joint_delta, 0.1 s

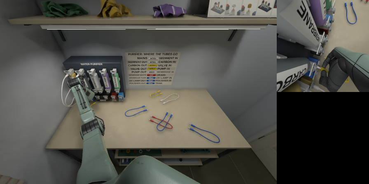R joints 30 53 60 -6 -92 139, 769 -417 143, 78 -10 -62, -61 -31 -72, 0, tips 19 43 128, 24 68 132, 8 54 75, -14 52 67. Torso joints 572. Base. Head -63 43. Camera 66 -72 758, 33 -66 -68, -89 -45 0

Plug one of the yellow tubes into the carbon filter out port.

R504510482503507496500t507526484i506473480m500500500r500500500 B500500500 E501500
